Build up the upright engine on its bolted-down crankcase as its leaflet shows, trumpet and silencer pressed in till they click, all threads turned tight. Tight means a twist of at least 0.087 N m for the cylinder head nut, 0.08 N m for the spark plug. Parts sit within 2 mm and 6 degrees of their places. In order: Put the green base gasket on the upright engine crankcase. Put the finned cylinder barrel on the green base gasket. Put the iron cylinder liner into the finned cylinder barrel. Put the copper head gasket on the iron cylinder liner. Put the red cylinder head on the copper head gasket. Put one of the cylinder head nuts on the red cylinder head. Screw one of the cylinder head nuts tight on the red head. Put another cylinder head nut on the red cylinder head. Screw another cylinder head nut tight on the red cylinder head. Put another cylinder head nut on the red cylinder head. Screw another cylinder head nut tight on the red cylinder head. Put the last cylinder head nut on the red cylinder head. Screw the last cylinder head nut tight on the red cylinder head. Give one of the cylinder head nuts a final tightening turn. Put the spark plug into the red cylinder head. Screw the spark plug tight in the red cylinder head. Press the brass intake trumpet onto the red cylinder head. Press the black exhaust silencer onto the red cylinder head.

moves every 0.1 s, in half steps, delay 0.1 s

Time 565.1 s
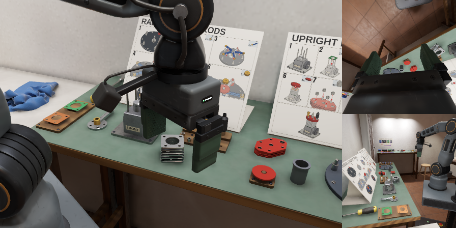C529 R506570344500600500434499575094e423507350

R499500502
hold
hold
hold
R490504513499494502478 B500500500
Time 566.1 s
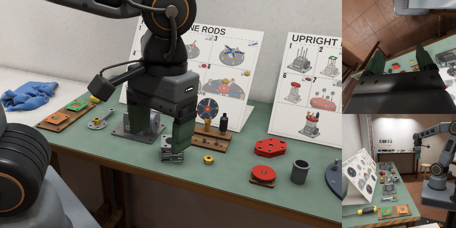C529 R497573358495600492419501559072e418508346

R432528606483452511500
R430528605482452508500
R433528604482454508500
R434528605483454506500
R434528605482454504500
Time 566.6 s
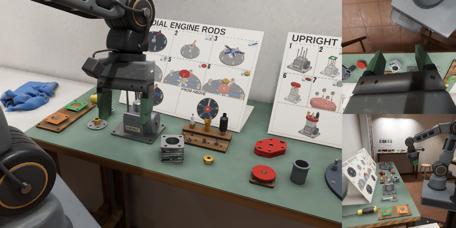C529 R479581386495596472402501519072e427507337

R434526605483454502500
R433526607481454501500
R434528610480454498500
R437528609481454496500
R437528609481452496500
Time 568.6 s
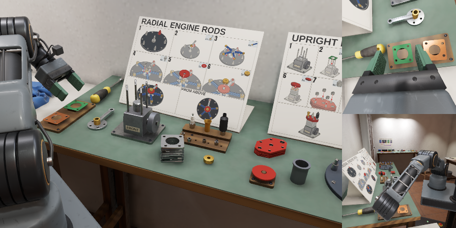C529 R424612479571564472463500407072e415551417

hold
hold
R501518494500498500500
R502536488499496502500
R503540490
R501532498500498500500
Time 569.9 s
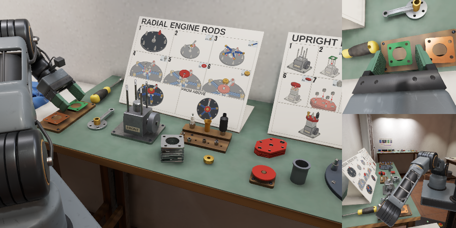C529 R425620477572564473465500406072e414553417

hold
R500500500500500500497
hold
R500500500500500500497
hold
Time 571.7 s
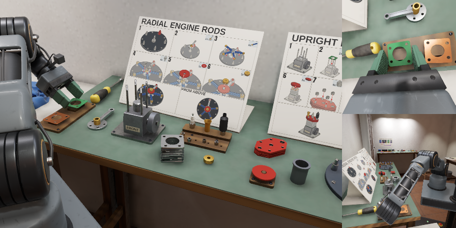C529 R426615476572564473465500406058e416547415

R571418459
R587426450500502500500
R595430445
R597432444
R596432443
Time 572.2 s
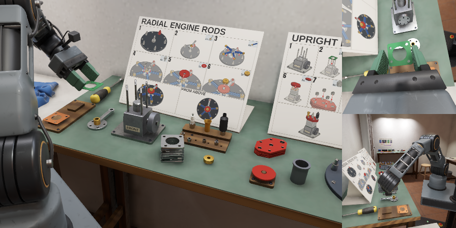C529 R446595465572564473465500406058e428525401

R596432443
R592436446
R586442452499502497500
R566470464
R542500478
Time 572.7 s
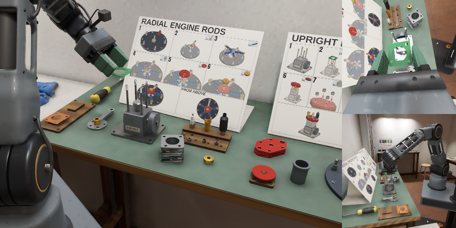C529 R469579452572564473464500407058e437514387

R519522490
R506532497
R500524500
hold
R500500500
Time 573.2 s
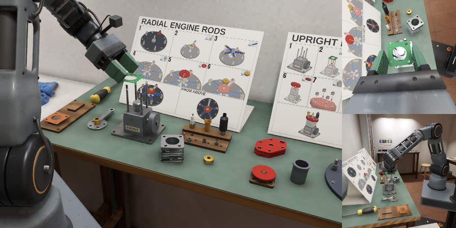C529 R474583449572564472464500407058e438514386

hold
R503500499
R512500495
R520502493499500502500
R521508491
R515510494501500503500
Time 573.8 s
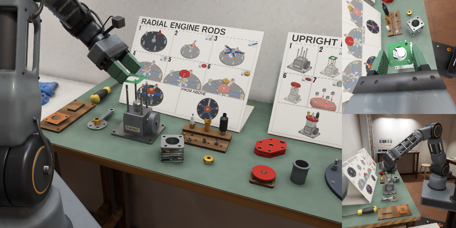C529 R476583448572564472464500407058e439514385

R508506498
R503502499
hold
hold
R500504500
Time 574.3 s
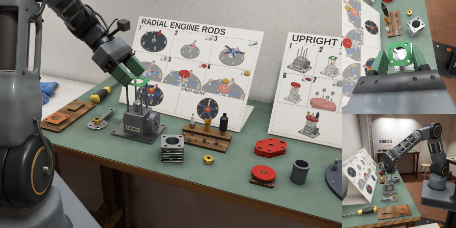C529 R479585447571565472464500407058e440514385

R500508500
R500508500
R500508500
hold
hold
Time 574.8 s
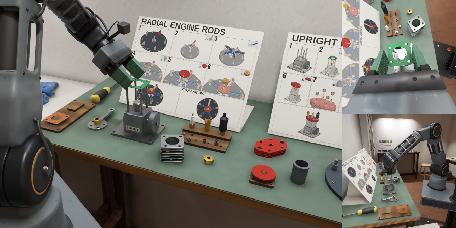C529 R479587447571565472464500407058e440514386

hold
R500516500
R500532500
R500546500
R500550500
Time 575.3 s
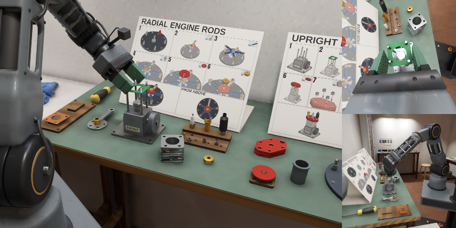C529 R479591447571565472464499407058e440515387

R500554500
R500552500
R500538500
R500526500
R500512500
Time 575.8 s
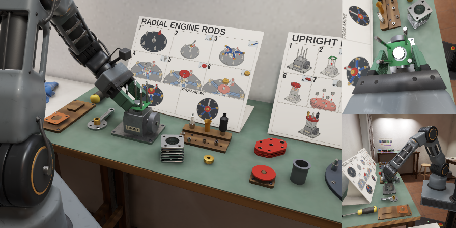C529 R478604447571565472464500407058e440519394

R500504500
hold
hold
R500500500500500500507
hold
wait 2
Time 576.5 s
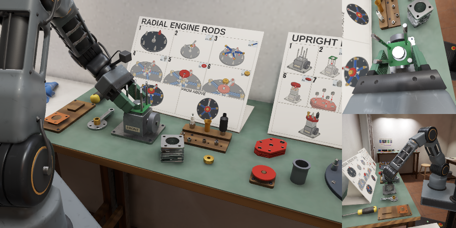C529 R478605447571565472464500407063e440519394

hold
hold
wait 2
R500480500
R500458500
R501428498
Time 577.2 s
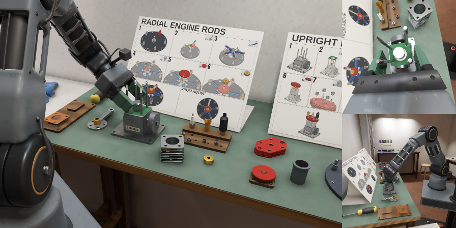C529 R478602447571565472464499407065e440519393

R506406497501498503509
R525410491505494512500
R545432486508490523500
R564472480509484533500
R571510475511482538500
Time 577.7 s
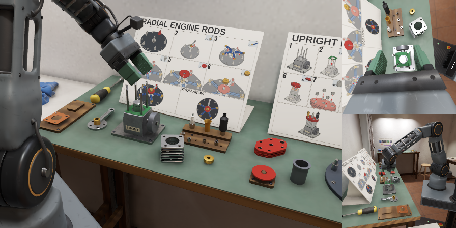C529 R487582444561577481471499404074e443510377

R568532469510482540500
R558536461509480542500
R546538450506480542500
R534536439506480542500
R524536429504480541500
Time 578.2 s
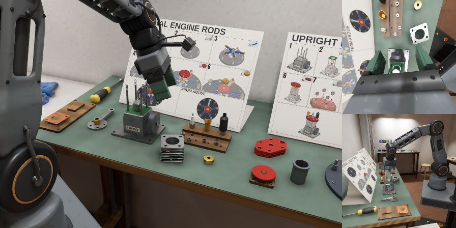C529 R501592432529596496489499401074e449508367

R515536424503480540500
R509546430502482538500
R508552445501486531500
R504552468500492516500
R501544489
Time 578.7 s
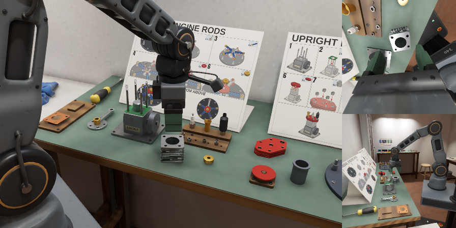C529 R504602417501600501501501400074e452508364

R500524500
R500508500
hold
hold
R499514502
R496528503499498502500
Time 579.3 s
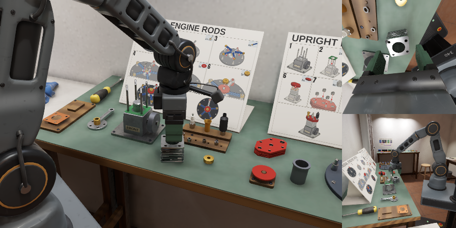C529 R504607416501600500502500400074e455509367

R496542503
R497548501
R499542502
R499528502
R500514500
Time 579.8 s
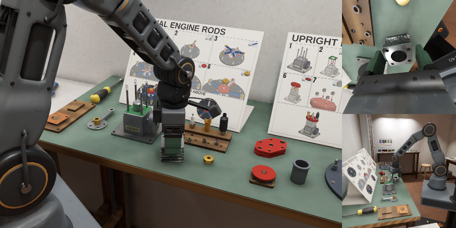C529 R504618417500600500503500400074e460511371

hold
hold
R500500500500500500493
hold
hold
hold
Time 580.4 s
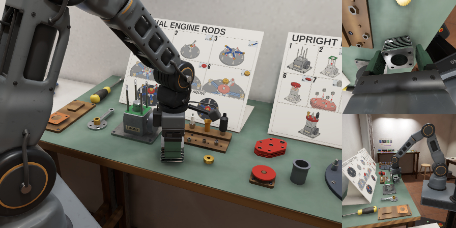C529 R504619417500600500503500400071e460511372

R500500500500500500493
hold
R500500500500500500493
hold
hold
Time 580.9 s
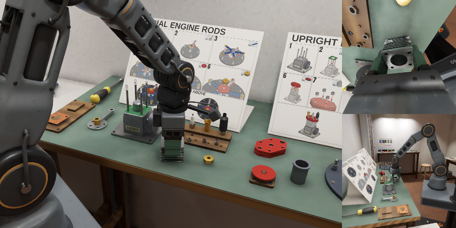C529 R504619417500600500503500400058e460511372

hold
R500500500500500500493
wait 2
R500482500
R500460500
R500430500
R498406499
R497392501500506500500
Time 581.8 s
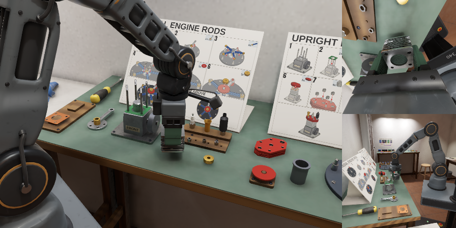C529 R504609417500600500503500400058e457509368

R495390504500516500500
R489398512500544500500
R481410522500574500500
R477436529500596500500
R475458532502606501500
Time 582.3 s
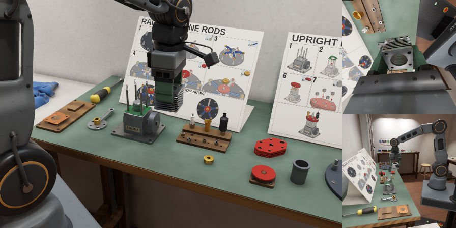C529 R501582420500600500463500407058e447506359

R473476533502610501500
R473484533500612500500
R473488533500612500500
R474488531502612501500
R474486531503612499500
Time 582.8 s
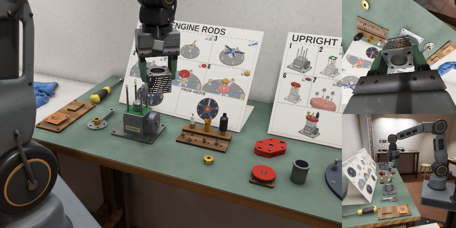C529 R493577429500600500401500484058e446506361

R474486534501612498500
R474486534500612500500
R473486533502612501500
R474486531502612501500
R474486531502612501500
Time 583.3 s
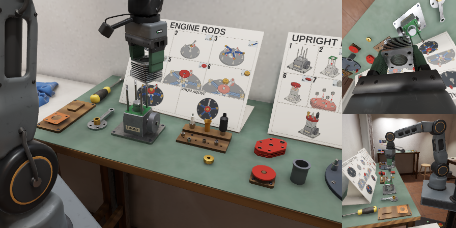C529 R485573439501600500445501583058e446507365

R474488531502610501500
R474490531500610500500
R478504527500594500500
R484522521500572500500
R491534511500540500500
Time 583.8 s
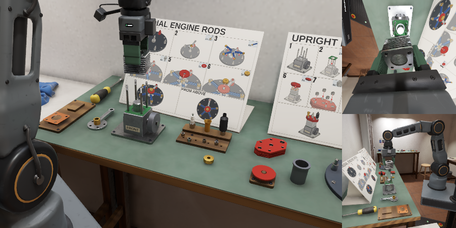C529 R479573446500600499530501595058e447508369

R495534504
R500522500
hold
hold
hold
hold
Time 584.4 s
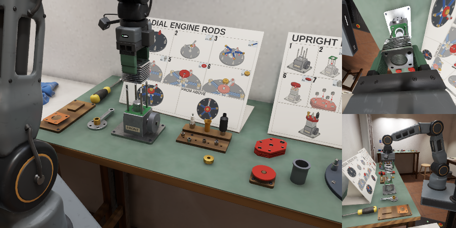C529 R479578447500600499536501593058e447508371

R500508500502500501500
R502516501
R502512501
hold
hold
R500502500
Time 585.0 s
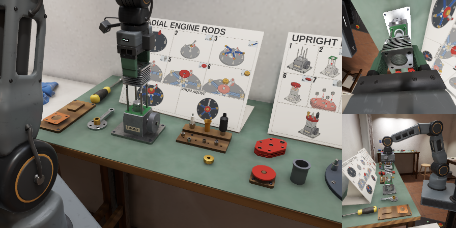C529 R479581447500600500536500593058e447509371

R500506500
R500508500
R500506500
R500504500
hold
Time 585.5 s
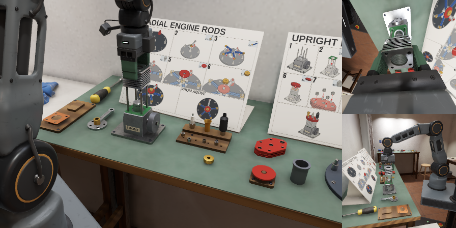C529 R479582447500600500536500593058e448509371

hold
R500498500
R500500500
R500510500
R500522500
R500534500
R500540500
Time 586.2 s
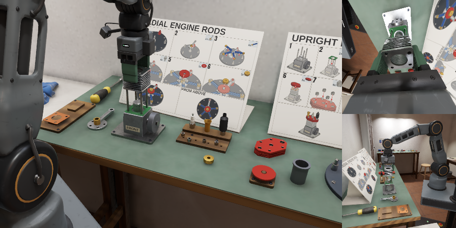C529 R479585447500600500536500593058e448509372

R500542500
R500542500
R500542500
R500540500
R500528500
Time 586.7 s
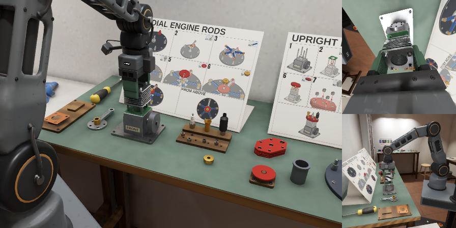C529 R479597447500600500536501593058e449510376

R500518500
hold
hold
hold
hold
R500500500500500500510
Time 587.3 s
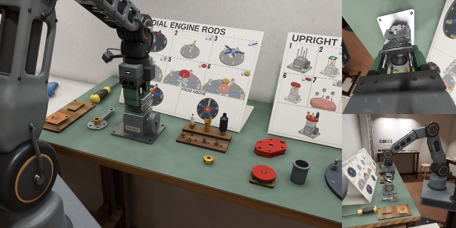C529 R479601447500600500536500593058e450511377

R500500500500500500507
hold
hold
hold
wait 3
R500484500
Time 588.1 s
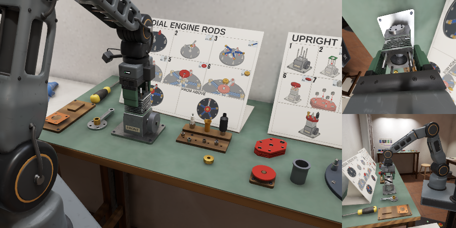C529 R479601447500600500536500593065e450511377

R501464498
R510436494501502503500
R524420486503506506493
R552430472505512512500
R578456459507516516500
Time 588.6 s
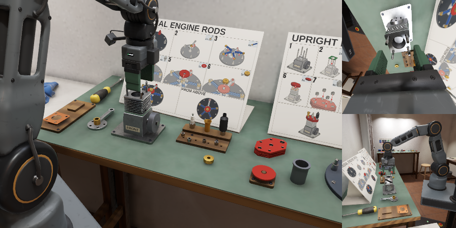C529 R483587445497600502538500592065e449509373

R595488452510520519500
R603508447511520522500
R605516447512520520500
R607516448513522518500
R605516447513522518496
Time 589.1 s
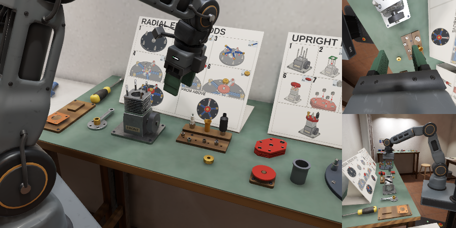C529 R512586430478596516557500582058e462511369

R606518445514522519500
R608518446514522519500
R607516448515522518500
R606516449516522516500
R607516448517522514500
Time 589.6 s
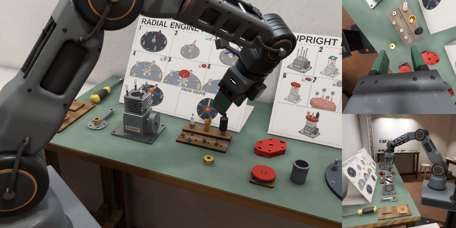C529 R538590417467589533571500570054e478518368

R610516447519522515500
R609516448519522515500
R608516450520522513500
R602518452518520512500
R579528461516516509500
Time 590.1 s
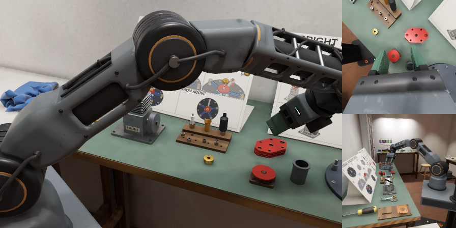C529 R567594403465576555584500555054e501537362

R552540476510512506500
R525540491
R510538499
R501522503
hold
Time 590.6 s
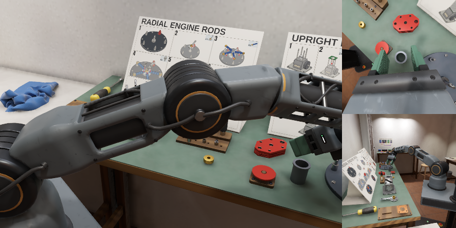C529 R577604398466571562587500549054e511555358

R499500502
hold
R500504500
R496520503
R495536504
R498540503
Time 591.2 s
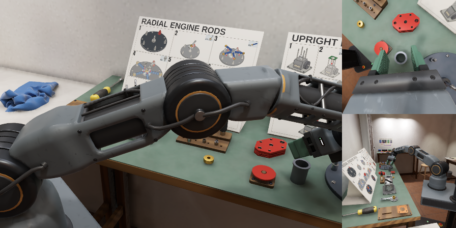C529 R577606398466571561587500549054e511555358

R499534502
R500520500
R500506500
hold
R500500500502500501495
hold
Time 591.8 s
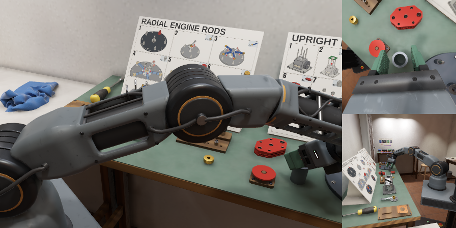C529 R577613399466571561587500549054e512557358

R498500499500500500500
hold
R500500500500500500495
hold
R500500500500500500495
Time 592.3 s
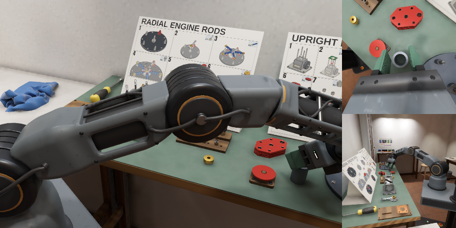C529 R577613399466571562587500549044e512557358

hold
R500500500500500500495
hold
hold
hold
R500484500
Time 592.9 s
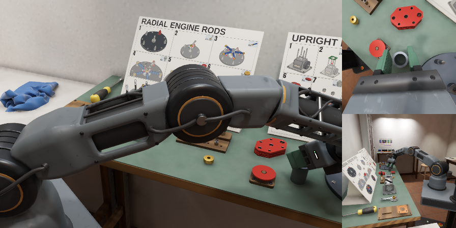C529 R576613399466571562587500549039e512557358

R497464501
R487436507500498500500
R471420516500494500500
R441422529500488500500
R413438541500484500500
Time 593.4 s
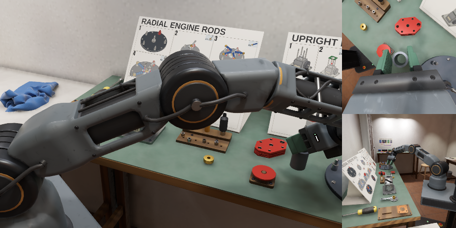C529 R574601400464571561586500550038e508549359

R399452549500480500500
R396460552500478500500
R394462551499478502500
R391462552499478502500
R393462552500478500500
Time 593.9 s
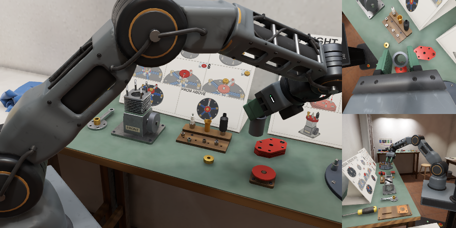C529 R545586414453571553575500566038e488525365

R395462553500478500500
R395462553500478500500
R393464552501478503500
R394464551501478503500
R396462552500478500500
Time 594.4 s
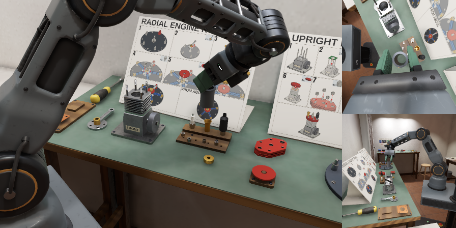C529 R519577427445571544562500578038e474516368

R395460553500478500500
R396462552499478502500
R397464550501478503500
R399466549502480501500
R415482542500482500500
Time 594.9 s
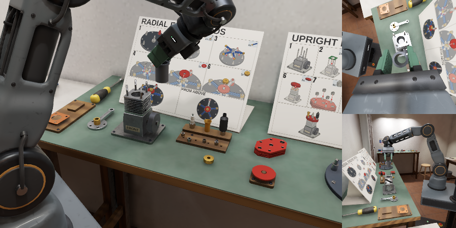C529 R491568441437571531545501589038e461511370

R436504533500486500500
R466540520
R485568510
R498564503
R500544500500498500500
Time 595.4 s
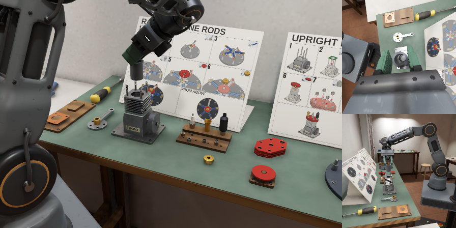C529 R476573448434571525536500593038e458511373

R501522498
R500508500500500500500
hold
hold
R503506499502500501500
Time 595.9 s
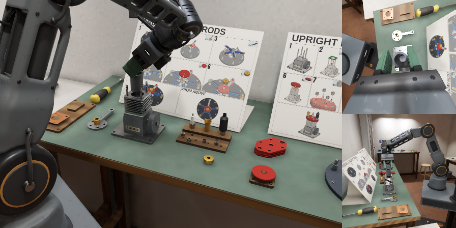C529 R476579448434571525535500594038e459512375

R503514499503502504500
R503512499
R502502501502500501500
hold
R500500500
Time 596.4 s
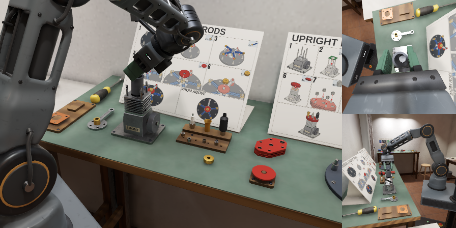C529 R477581448433569526536500593038e460513375

hold
hold
R498498499
hold
hold
R500500500
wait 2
R500504500
R500508500
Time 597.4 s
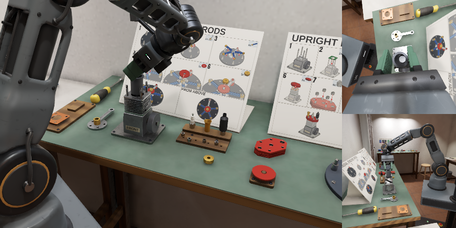C529 R476581448433569526536499593038e460512375

R500510500
R500508500
hold
R500502500
hold
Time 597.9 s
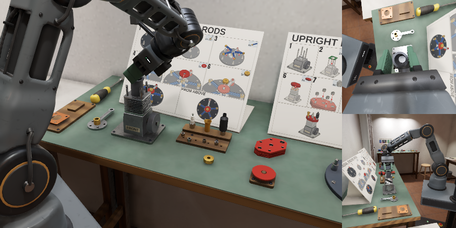C529 R476583448433569526536499593038e460513376

hold
R500510500
R500520500
R500522500
R502516501
